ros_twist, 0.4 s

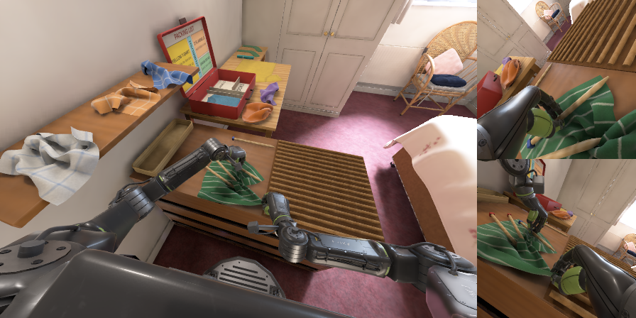R 374 -28 727, 29 28 -91, 95 2 31, 0, tips 15 45 122, 21 56 125, 4 56 124, -13 52 122, -28 54 109. L 549 114 714, 5 1 -100, -84 54 -4, 6, tips 16 -36 125, 22 -58 126, 4 -56 125, -13 -52 121, -28 -52 109. Base. Head 12 50. Camera 97 16 1315, 63 13 -77, 21 -98 0

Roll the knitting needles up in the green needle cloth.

right_twist: {linear: {x: 0.000, y: 0.000, z: 0.000}, angular: {x: 0.00, y: 0.00, z: 0.00}}
right_gripper: {position: 0.000}
right_thumb: {thumb_x: 0.000, thumb_y: 0.000, thumb_z: 0.000}
right_index: {index_x: 0.000, index_y: 0.000, index_z: 0.000}
right_middle: {middle_x: 0.000, middle_y: 0.000, middle_z: 0.000}
right_ring: {ring_x: 0.000, ring_y: 0.000, ring_z: 0.000}
right_little: {little_x: 0.000, little_y: 0.000, little_z: 0.000}
left_twist: {linear: {x: 0.019, y: 0.004, z: 0.047}, angular: {x: 0.00, y: 0.00, z: 0.00}}
left_gripper: {position: 0.000}
left_thumb: {thumb_x: 0.000, thumb_y: 0.000, thumb_z: 0.000}
left_index: {index_x: 0.000, index_y: 0.000, index_z: 0.000}
left_middle: {middle_x: 0.000, middle_y: 0.000, middle_z: 0.000}
left_ring: {ring_x: 0.000, ring_y: 0.000, ring_z: 0.000}
left_little: {little_x: 0.000, little_y: 0.000, little_z: 0.000}
cmd_vel: {linear: {x: 0.000, y: 0.000}, angular: {z: 0.000}}
head: {pan: 0.00, tilt: 0.00}
